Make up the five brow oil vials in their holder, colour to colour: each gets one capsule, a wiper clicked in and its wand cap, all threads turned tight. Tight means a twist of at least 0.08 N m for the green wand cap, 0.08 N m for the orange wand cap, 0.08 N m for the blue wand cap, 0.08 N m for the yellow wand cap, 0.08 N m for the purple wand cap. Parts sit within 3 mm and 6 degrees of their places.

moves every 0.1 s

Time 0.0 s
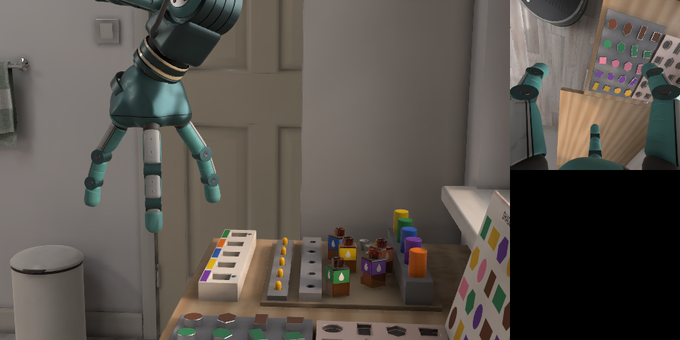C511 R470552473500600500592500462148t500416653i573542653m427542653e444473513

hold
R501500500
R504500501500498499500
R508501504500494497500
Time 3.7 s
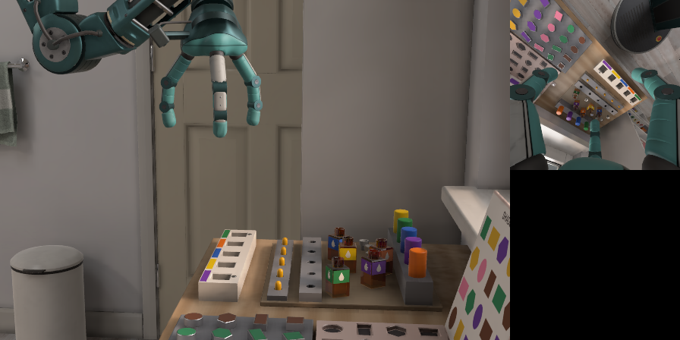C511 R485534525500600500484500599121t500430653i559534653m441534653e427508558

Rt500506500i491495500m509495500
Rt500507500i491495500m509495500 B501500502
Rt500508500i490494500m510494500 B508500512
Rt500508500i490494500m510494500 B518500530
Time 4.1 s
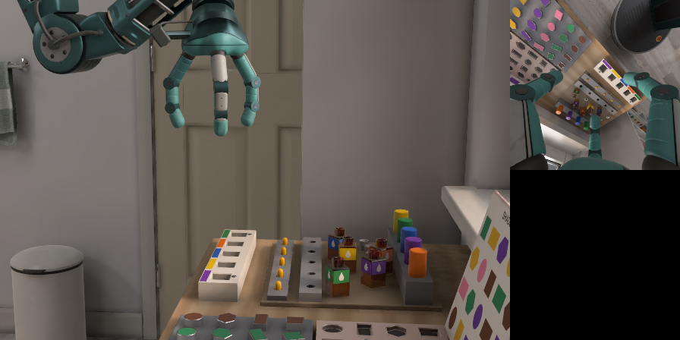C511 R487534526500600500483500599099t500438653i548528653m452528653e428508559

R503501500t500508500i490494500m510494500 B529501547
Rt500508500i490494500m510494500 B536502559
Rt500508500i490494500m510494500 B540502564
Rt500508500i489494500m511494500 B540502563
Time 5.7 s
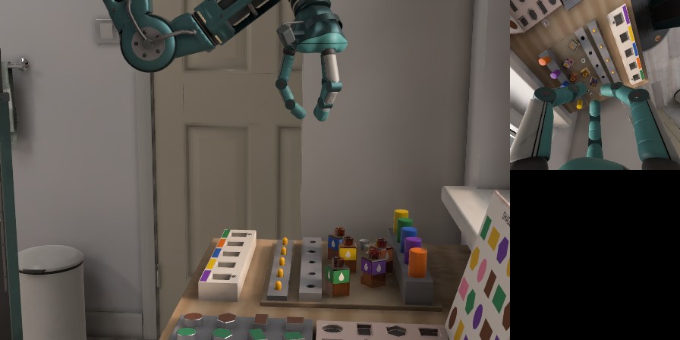C511 R523534555500600501454499589025t500477651i517510651m483510651e458508568

hold
R500501500
R501505500e500505500
R500511500e500511500
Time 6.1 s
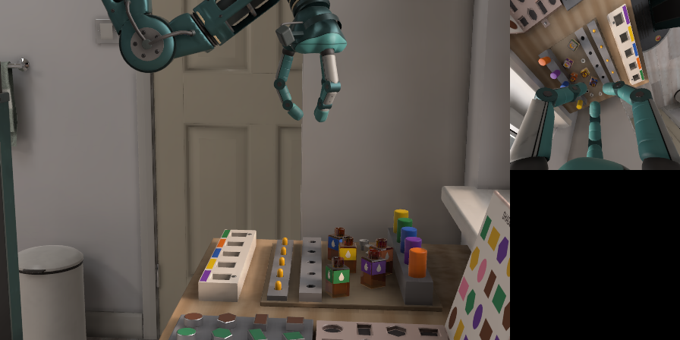C511 R523535555500600501454499589029t500477652i520511652m480511652e457509568

R500518500e500517500
R500523500e498521500
R500525500e498522500
R500523500e498521500
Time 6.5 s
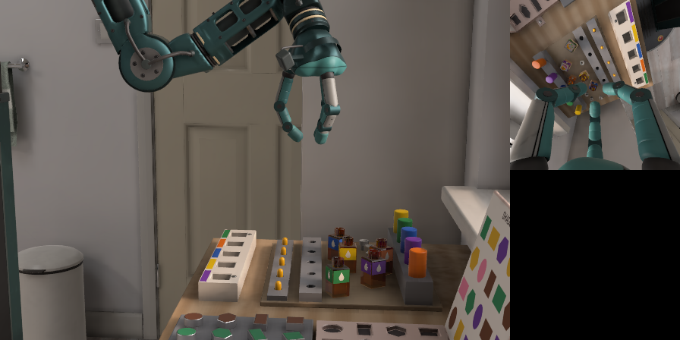C511 R523544555500600501454499589030t500477652i520511652m480511652e457517568

R500521500e499520500
R500520500e500520500
R500519500e500520500
R500518500e501520500
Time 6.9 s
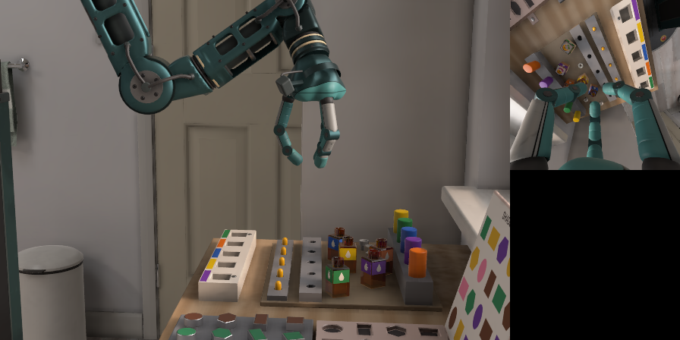C511 R523554555500600501454499589030t500477652i520511652m480511652e457526568

R500519500e500520500
R500519500e500520500
R500519500e500520500
R500516500e502520500
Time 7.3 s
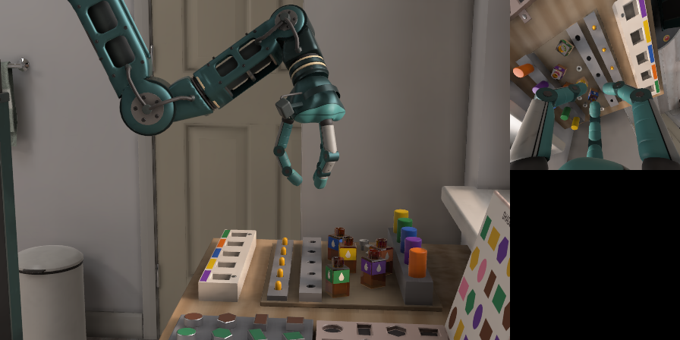C511 R523562555500600501454499589030t500477652i520511652m480511652e457535568

R500510500e503516500
hold
hold
hold
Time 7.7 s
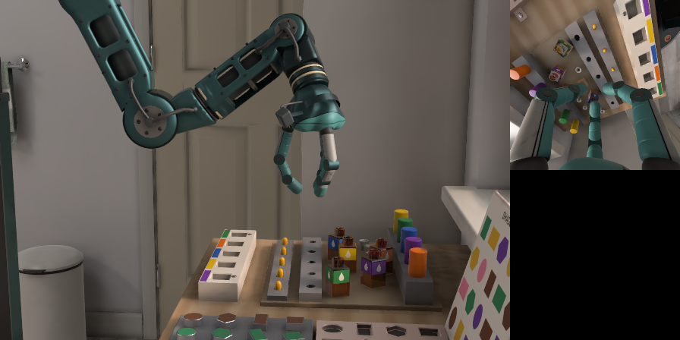C511 R523564555500600501454499589030t500477652i520511652m480511652e458539568

hold
hold
R506496500
R514493501
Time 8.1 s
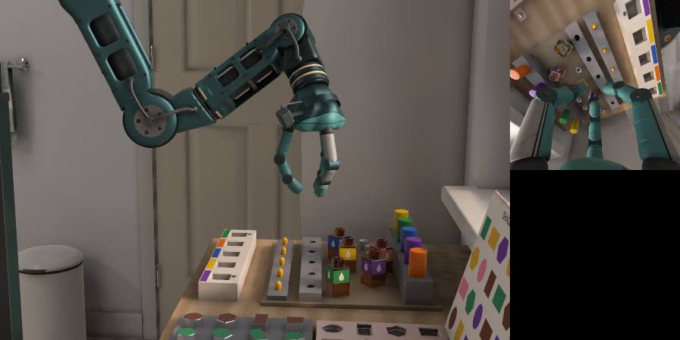C511 R524564555500600501454499589030t500477652i520511652m480511652e459539568

R526500501
R536511502
R541518503
R541520503500499499500
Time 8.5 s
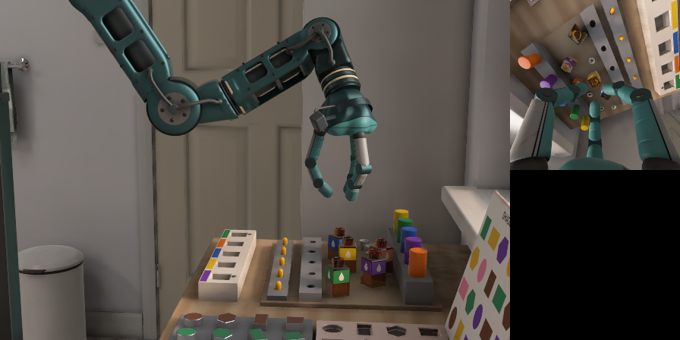C511 R538567556499600501454499589030t500477652i520511652m480511652e469533569

R538522503
R534522503
R522521502499500499500
R511518501
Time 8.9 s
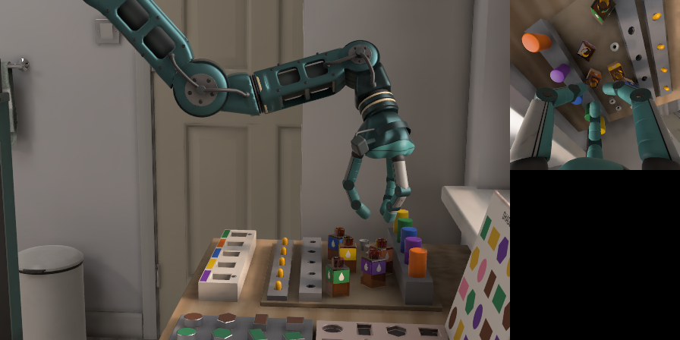C511 R552576557499600500454499589030t500477652i520512652m480511652e479526569

R504510500
R501503500
hold
hold
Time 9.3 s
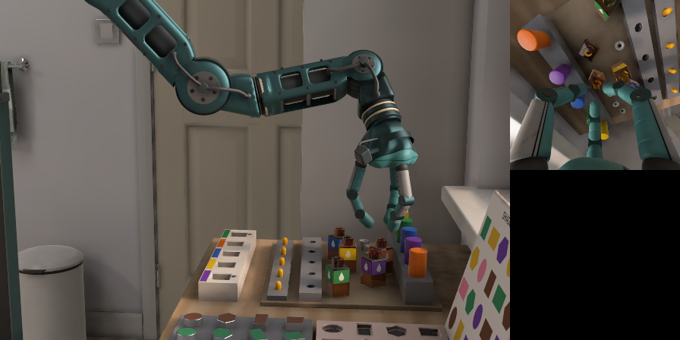C511 R553579557500600500454500589030t500477652i520512652m480511652e479526570

hold
hold
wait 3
R499506501
R499511502
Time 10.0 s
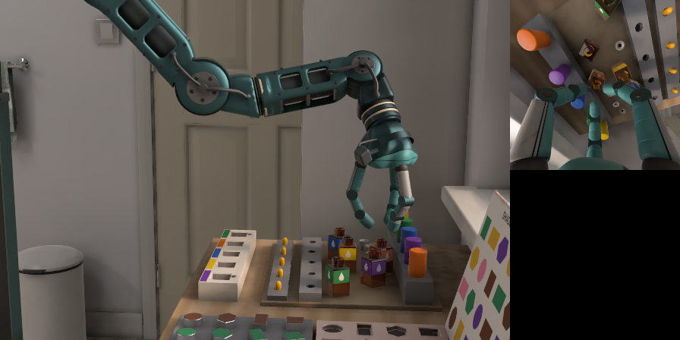C511 R553580557500600500454500589030t500477652i520512652m480511652e479526570

R499513502
R499513502
R499513501
R500511500
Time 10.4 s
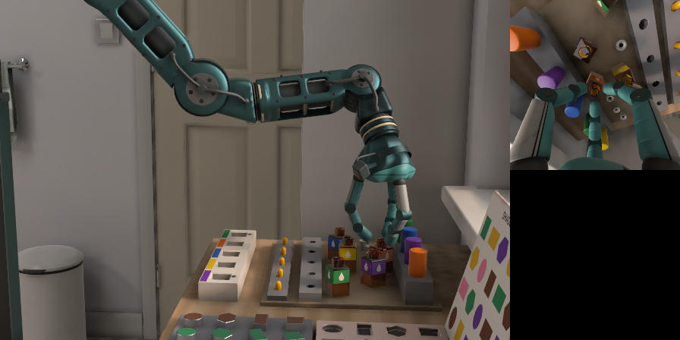C511 R552586558500600500454500589030t500477652i520512652m480511652e478526570

hold
hold
R500500500
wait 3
Rt500505500i496498500m504498500
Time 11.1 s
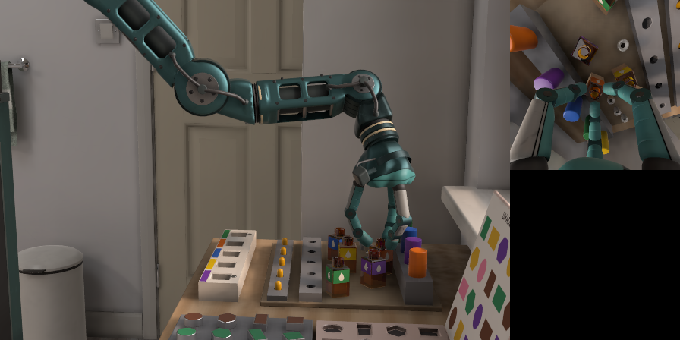C511 R553587558500600500454500589030t500477652i520512652m480511652e479526570

hold
Rt500505500i496497500m504497500
Rt500505500i499500500m505497500
Rt500505500m502499500
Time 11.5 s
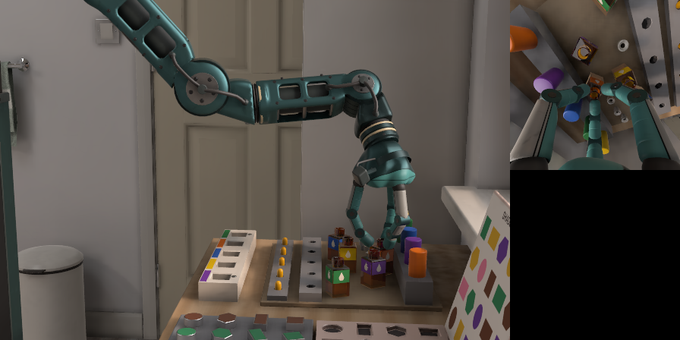C511 R553587558500600500454500589021t500482653i517510653m484509653e479526570

Rt500501500i497498499m502499499
Rt500503498i492496497m506497497
Rt500504497i490494496m508496496
Rt500503498i492495496m506496496
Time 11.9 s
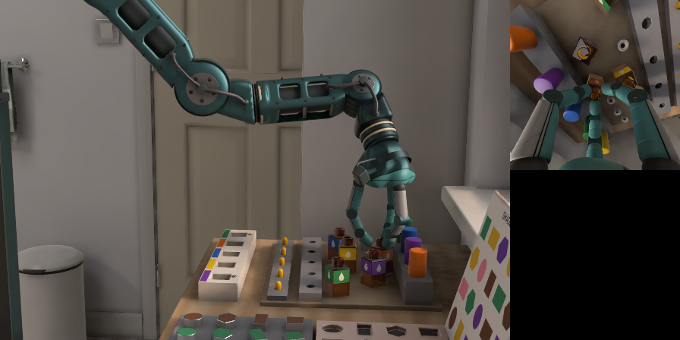C511 R553587558500600500454500589020t500484652i518510653m484509653e479526570

hold
Rm506496497
hold
hold
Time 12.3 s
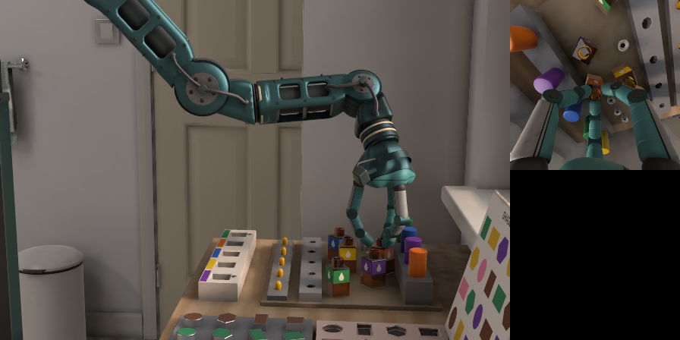C511 R553587558500600500454500589019t500485651i517510653m484509653e479526570

R500490500
R499477500
R497464500500499500500
R492458502501498500500
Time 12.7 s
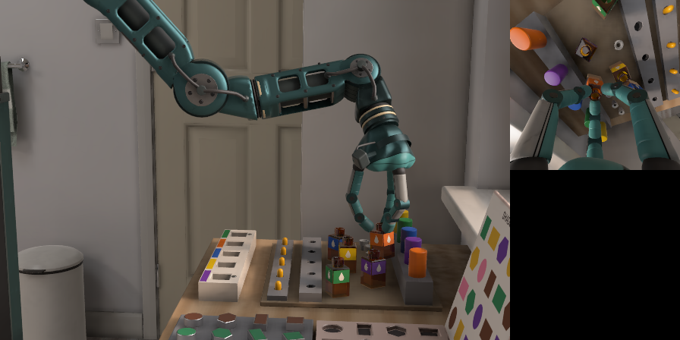C511 R552578558500600500453500588019t500485651i517510653m484509653e478527570

R477465507501494500500t500503499i491495496m507496497
R461477511500491501500m508495496
R452489513500489502500t500504498i490494495m509495495
R449497514500487501500
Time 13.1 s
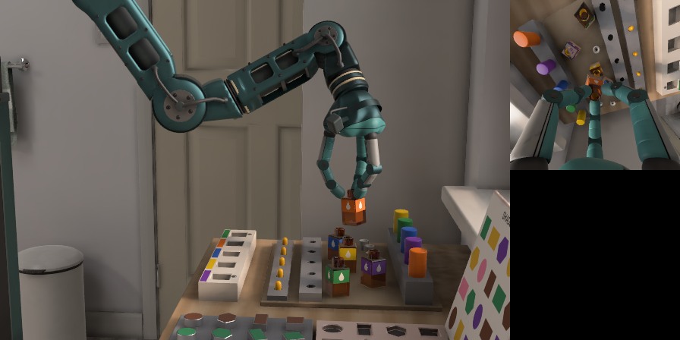C511 R538567562500600500443500582019t500485651i517510653m484509653e467534571

R448501515500486501500
R448501515500486502500
R449502516500485502500
R449504518500484501500
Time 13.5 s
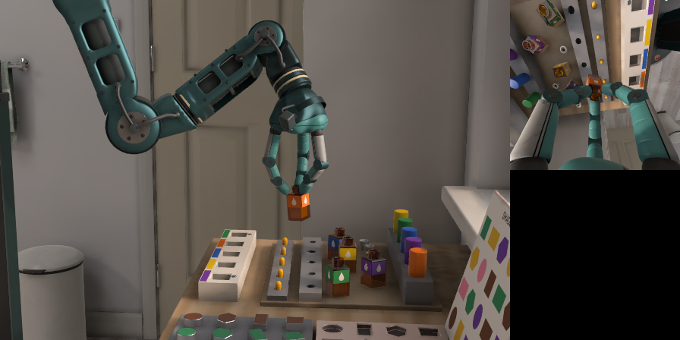C511 R515567569499600500427499568019t500485651i518510653m484509653e447543571

R450505519500484501500
R453507519501483502500
R462511521501482502500
R473516521500484501500
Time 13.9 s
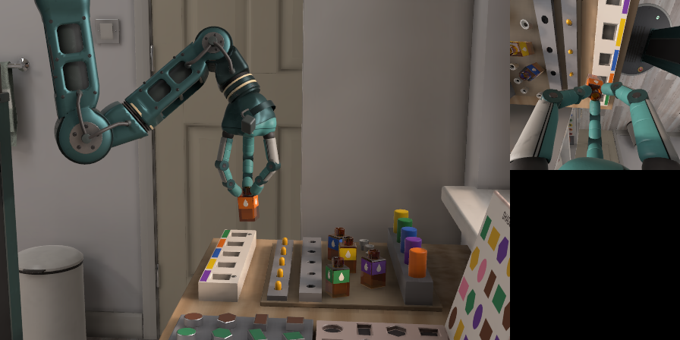C511 R495570577498600500412498547019t500485651i518510653m484509653e427546568

R485520516500489501500
R493520509501494501500
R498513504
R500505501500499500500
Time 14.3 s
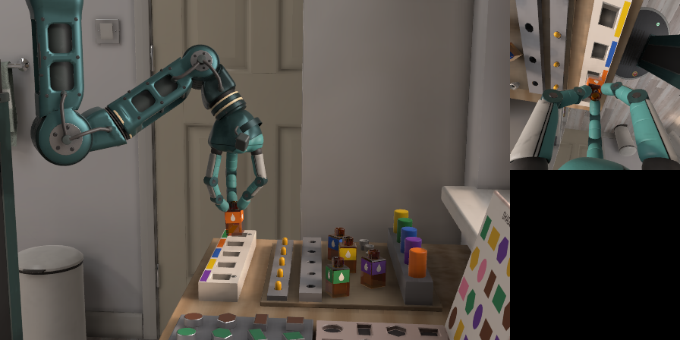C511 R491578582497600499407497537019t500485651i518510653m484509653e420546566

hold
hold
hold
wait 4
R501500500500500501500
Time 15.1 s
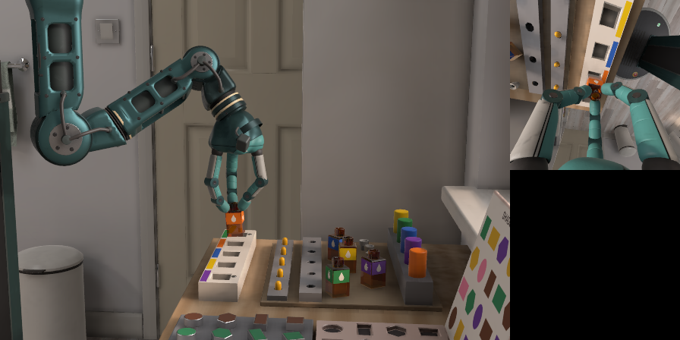C511 R491578582497600499407497536019t500485651i518510653m484509653e420546566

R501500501500499503500
R501500501500499504500
R501500500500499503500
R501500500500499503500
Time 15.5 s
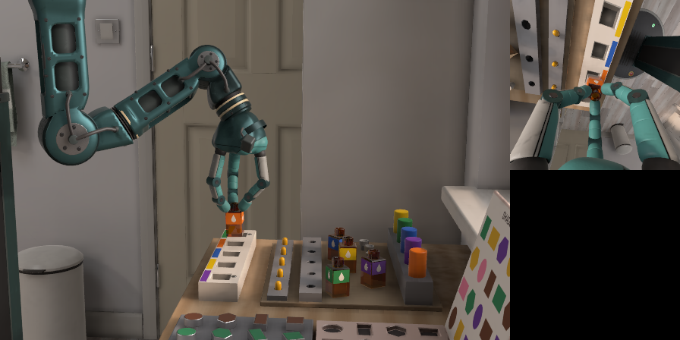C511 R491578582492600499407493535019t500485651i518510653m484509653e423546567

R501500500499499504500
R501500500499499504500
R501501500500499503500
R501503501
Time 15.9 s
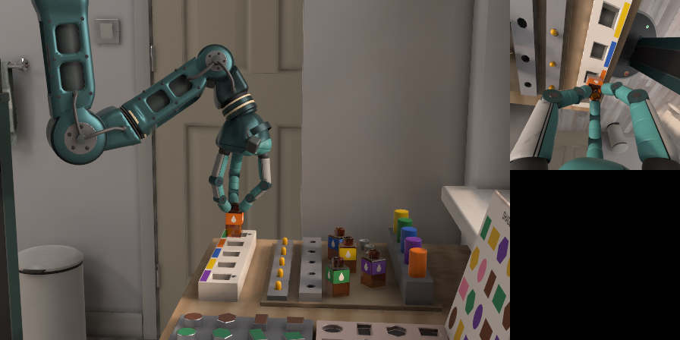C511 R492579582487599498407488534019t500485651i518510653m484509653e426546568

R500505501
R500506500
R500507500
R500508500
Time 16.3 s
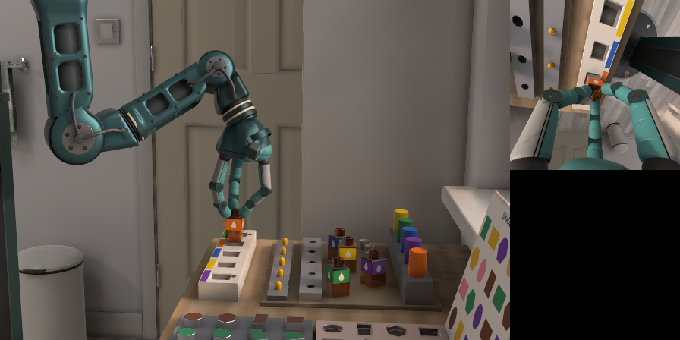C511 R492581582487599498407488534019t500485651i518510653m484509653e425546568

R500509500
R500510500
R500510500
R499509500
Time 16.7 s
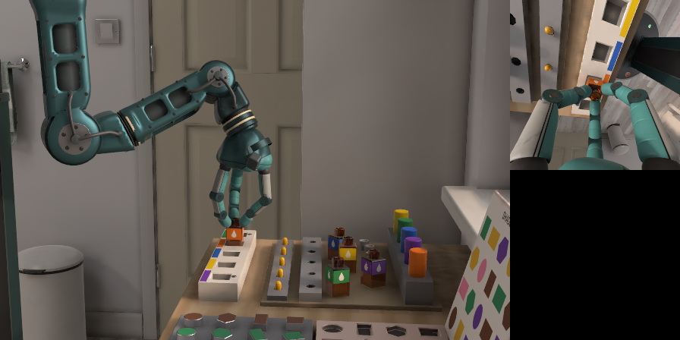C511 R492586582487599498407488534019t500485651i518510653m484509653e424546567

R500508500
R500505500
hold
R500500500
